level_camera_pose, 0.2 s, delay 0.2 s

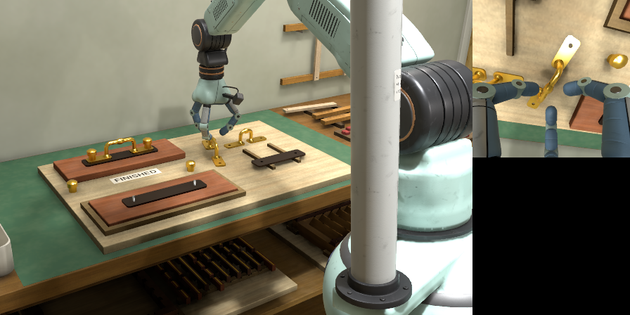R -49 507 1309, 1 100 -1, -96 1 -27, 38, tips 0 -27 133, 23 14 133, -23 13 133. Base. Camera 575, 1 40 92, 100 -2 0
R488627577501600499404501473038t500500500i500500500m500500500 B500500500

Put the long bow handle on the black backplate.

R488633577500600500404500473031t500496500i493495498m507495498
